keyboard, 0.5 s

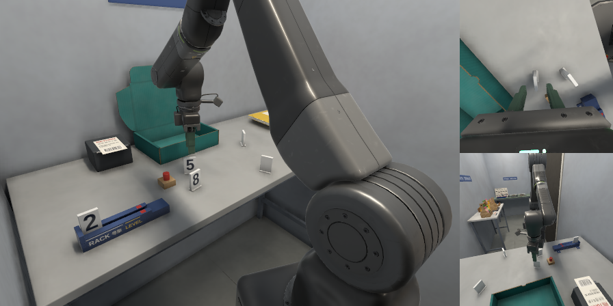R -113 348 736, 0 100 -1, 28 -1 -96, 41. Camera 448, 2 45 89, 100 -4 0

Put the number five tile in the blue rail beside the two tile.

> a3 f60 w1
